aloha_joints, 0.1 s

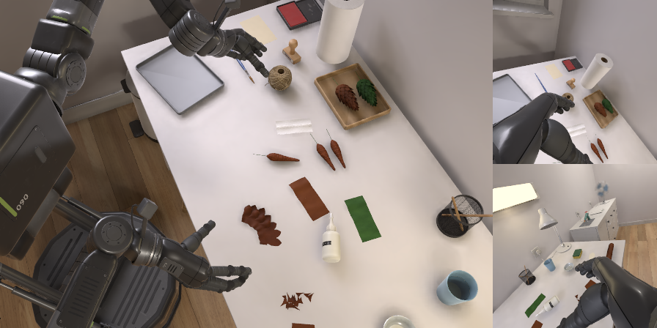R joints 98 29 -96 125 -153 80 -20, 494 22 301, 46 70 -55, 83 -56 -1, 96, tips 15 -12 123, 21 106 124, 4 106 125, -13 107 122, -28 104 102. L joints 11 114 -8 131 -116 80 5, 402 479 312, 78 7 -62, 37 -85 37, 96, tips 15 12 123, 21 -106 124, 4 -106 125, -13 -107 122, -28 -104 102. Torso joints 266. Camera 624 -231 1165, -16 45 -88, 93 36 1
[0.191, 1.985, -0.132, 2.293, -2.033, 1.390, 0.082, 1.00, 0.015, 0.012, 0.123, 0.021, -0.106, 0.124, 0.004, -0.106, 0.125, -0.013, -0.107, 0.122, -0.028, -0.104, 0.102, 1.712, 0.511, -1.674, 2.187, -2.671, 1.397, -0.350, 1.00, 0.015, -0.012, 0.123, 0.021, 0.106, 0.124, 0.004, 0.106, 0.125, -0.013, 0.107, 0.122, -0.028, 0.104, 0.102, 0.266]

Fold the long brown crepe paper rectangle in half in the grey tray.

[0.108, 1.955, -0.117, 2.291, -2.089, 1.388, 0.115, 1.00, 0.015, 0.012, 0.123, 0.021, -0.106, 0.124, 0.004, -0.106, 0.125, -0.013, -0.107, 0.122, -0.028, -0.104, 0.102, 1.654, 0.514, -1.645, 2.173, -2.692, 1.396, -0.381, 1.00, 0.015, -0.012, 0.123, 0.021, 0.106, 0.124, 0.004, 0.106, 0.125, -0.013, 0.107, 0.122, -0.028, 0.104, 0.102, 0.283]
